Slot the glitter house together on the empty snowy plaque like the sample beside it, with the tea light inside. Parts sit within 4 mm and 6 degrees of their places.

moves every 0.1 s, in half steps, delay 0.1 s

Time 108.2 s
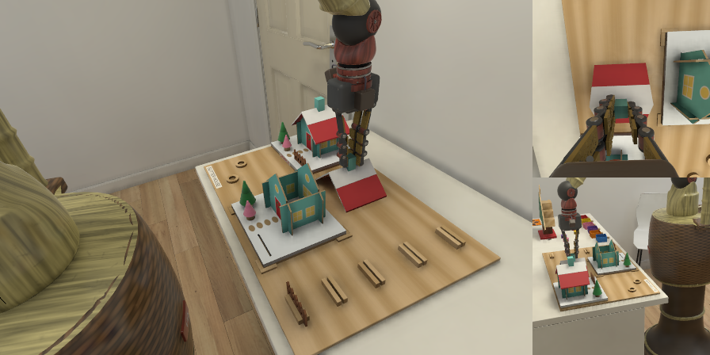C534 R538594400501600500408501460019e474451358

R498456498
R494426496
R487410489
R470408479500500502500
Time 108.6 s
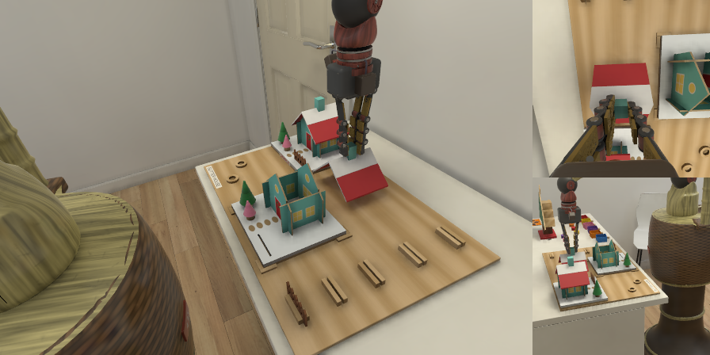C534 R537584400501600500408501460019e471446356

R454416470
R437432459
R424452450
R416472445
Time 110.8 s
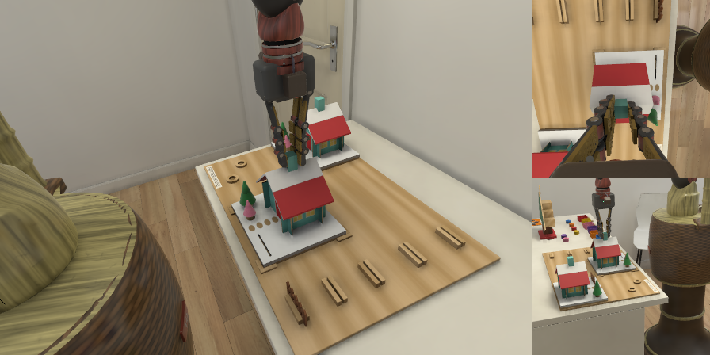C534 R504576379500600500408500461019e446428340

R498500498
hold
hold
R498498496500500500521
hold
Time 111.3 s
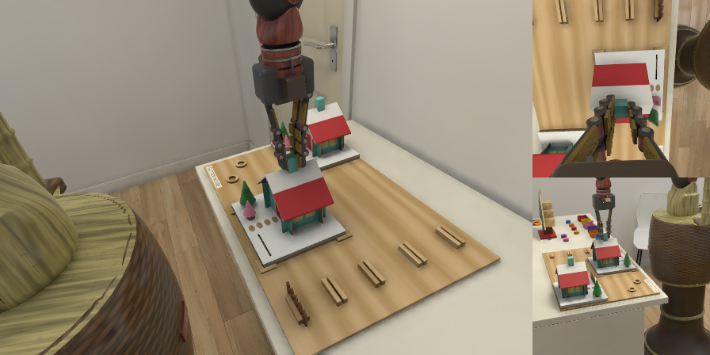C534 R504577379501600500408501461019e446429340

hold
R498498498
hold
hold
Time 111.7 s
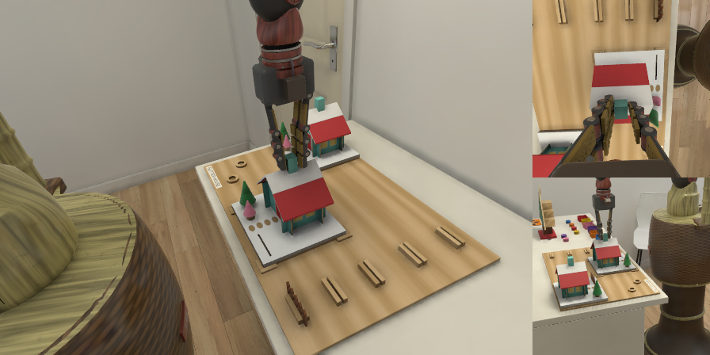C534 R504577379501600500408501461029e446429340

hold
hold
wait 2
R498466496
R497442488
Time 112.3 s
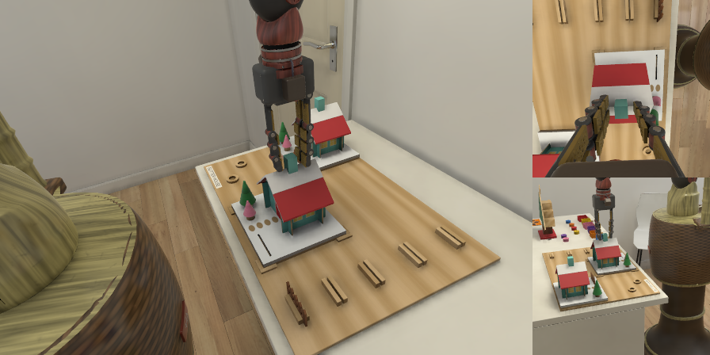C534 R504577379501600500408501461040e446429340

R496448454502500500500
R493480417
R492510395
R494528395
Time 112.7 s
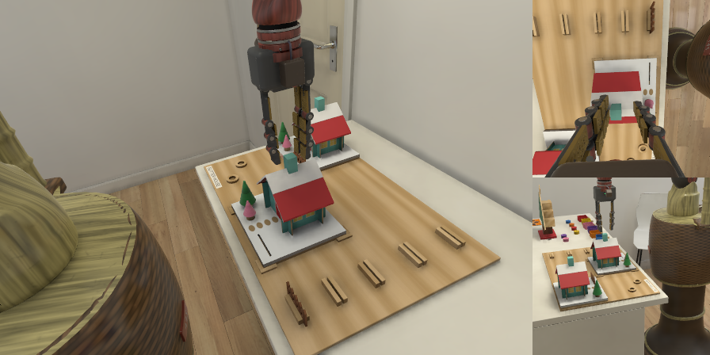C534 R503569371501600501408501461040e440424333

R494542397
R494550399
R492556403
R492560407
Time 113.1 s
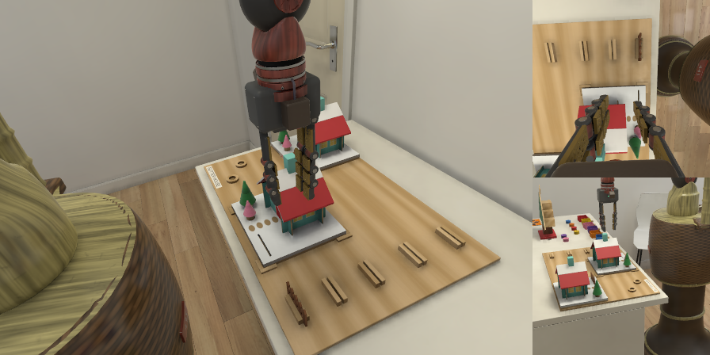C534 R502577350500600501408501461040e441425327

R493564413
R495564419
R495564433
R496560446
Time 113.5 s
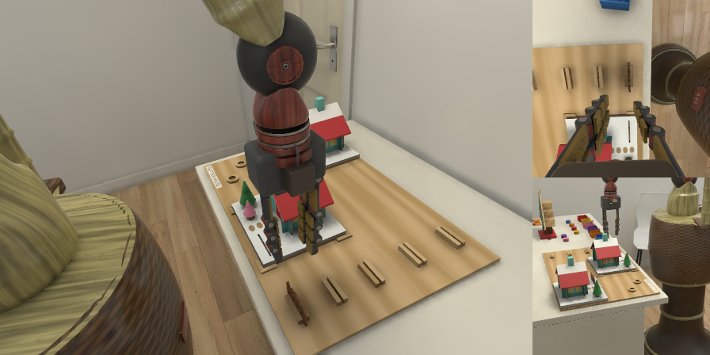C534 R500591332500600501408500461040e450430322

R495556461
R496550474
R497542484
R499532492
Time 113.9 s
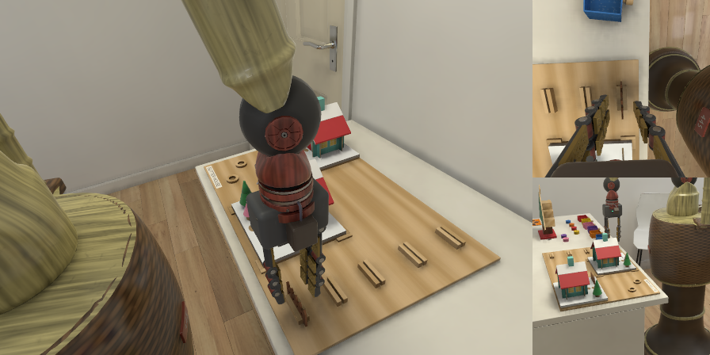C534 R500603324500600501408500461040e459437320

R500518496
R498508498
R498500498500500500500
hold
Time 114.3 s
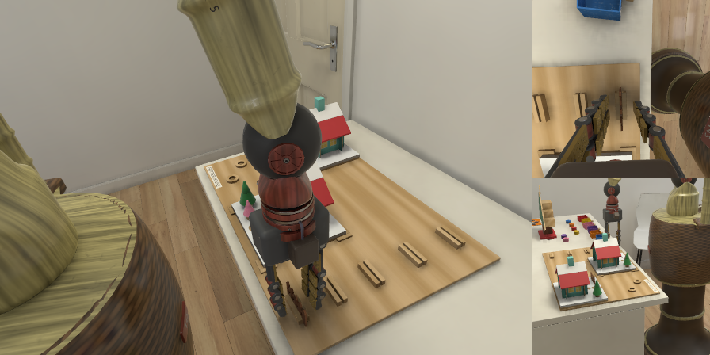C534 R500608323500600500408500461040e464440320

hold
hold
R498498500500500500460
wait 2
R500496498
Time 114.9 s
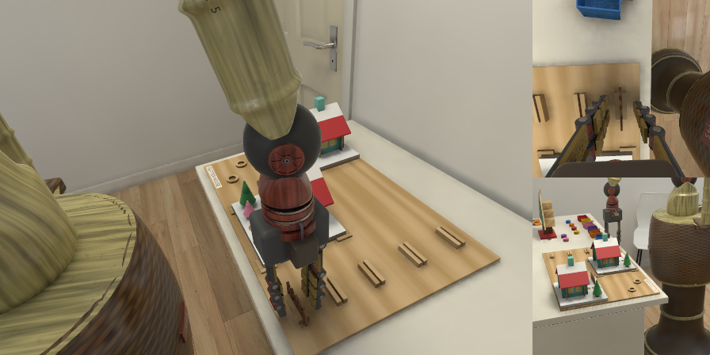C534 R500608323500600500408500461039e464440320

hold
hold
hold
hold
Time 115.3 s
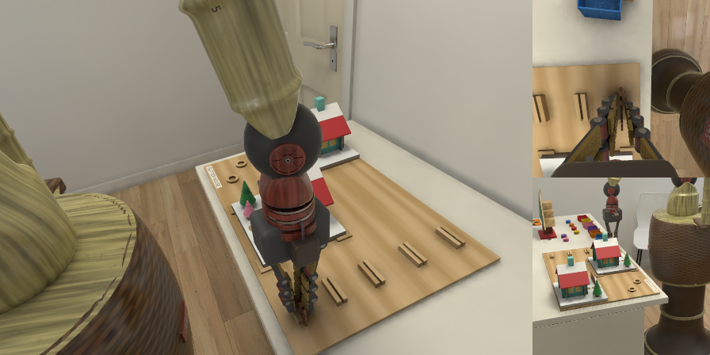C534 R500608323500600500408500461008e464440320

hold
hold
hold
hold
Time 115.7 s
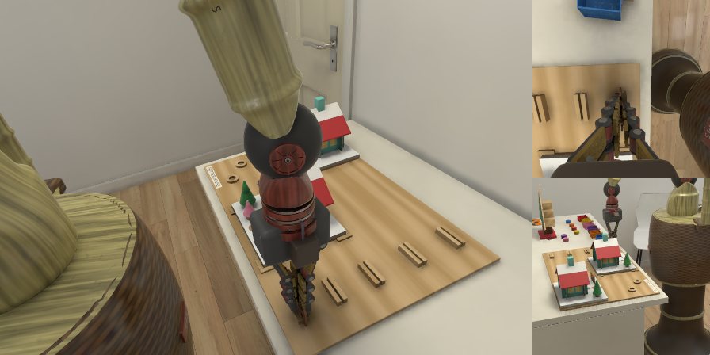C534 R500608323500600500408500461002e464440320

R498484498
R498458500
R491438511
R481434535
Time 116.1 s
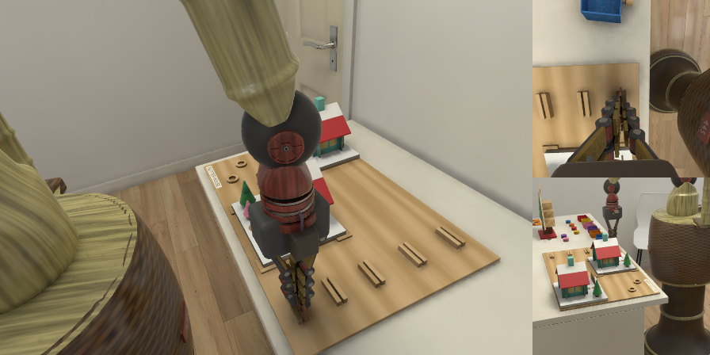C534 R500603323500600500408501461002e461438319

R469450560
R463470579
R457490587
R457504587502500500500
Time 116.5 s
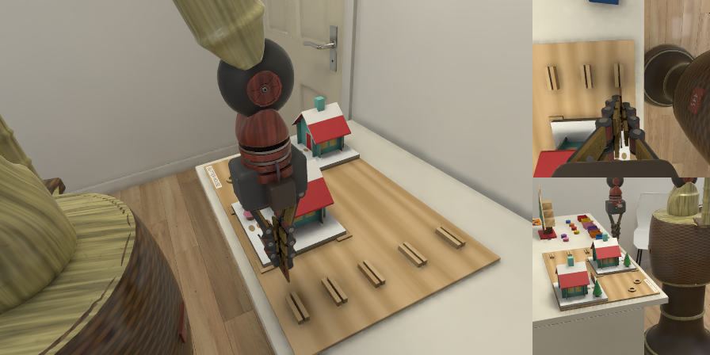C534 R494594336501600499408500461002e450431324

R459514581
R464520569
R472526554504500500500
R479530534
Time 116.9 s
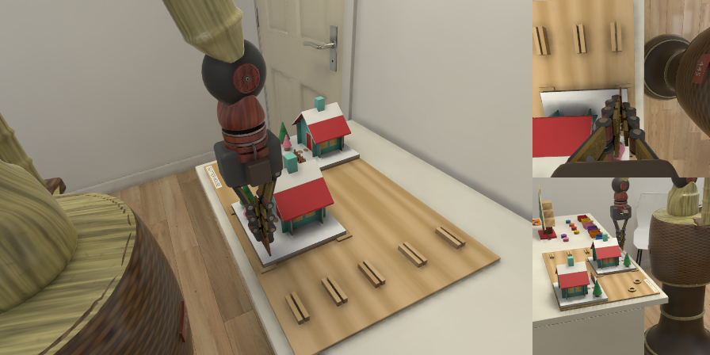C534 R487597352501600499408501461002e448432333

R489526517
R496516506
hold
R498500498
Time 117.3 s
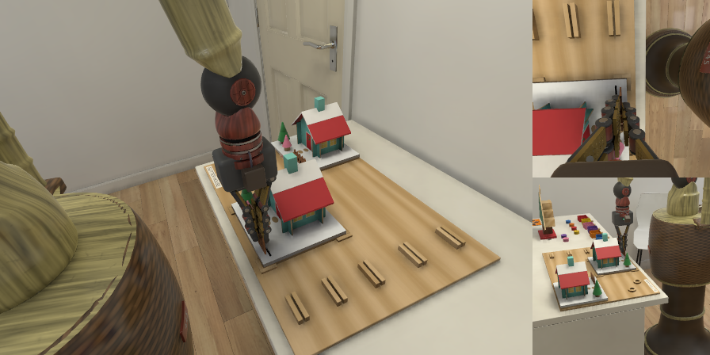C534 R485602356501600501408501461002e451435337

hold
hold
hold
R502498500
R506500500
